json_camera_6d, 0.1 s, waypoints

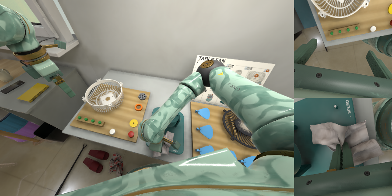R 75 225 509, 29 53 79, -23 84 -48, 2. L -336 -45 397, 0 62 79, 78 49 -38, 110. Base. Camera 1367, 0 -61 -79
{"right": {"position": [0.075, 0.225, 0.509], "rotation": [0.928, 0.044, -0.370, -0.233, 0.844, -0.483], "gripper": 0.002}, "left": {"position": [-0.336, -0.045, 0.397], "rotation": [0.625, -0.615, 0.481, 0.781, 0.494, -0.383], "gripper": 0.110}, "base": [0.000, 0.000, 0.000]}

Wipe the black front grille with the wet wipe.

{"right": {"position": [0.104, 0.232, 0.507], "rotation": [0.926, 0.040, -0.376, -0.233, 0.843, -0.484], "gripper": 0.000}, "left": {"position": [-0.336, -0.045, 0.398], "rotation": [0.624, -0.614, 0.484, 0.781, 0.500, -0.373], "gripper": 0.110}, "base": [0.000, 0.000, 0.000]}
